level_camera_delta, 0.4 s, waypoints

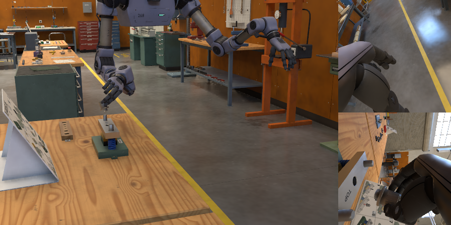R -279 383 1684, -63 59 -51, 41 -31 -86, 23, tips 15 28 124, 22 66 125, 5 66 125, -12 42 56, -28 39 51. L 530 279 1995, 0 100 0, -49 0 87, 96, tips 15 12 123, 26 -105 124, 5 -106 125, -16 -106 122, -40 -102 103. Base. Camera 571, 0 25 97, 100 1 0

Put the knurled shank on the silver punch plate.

R520515465511472530486t502519494i499489497m500488495r500499500l500500500 L500500500 B500500500
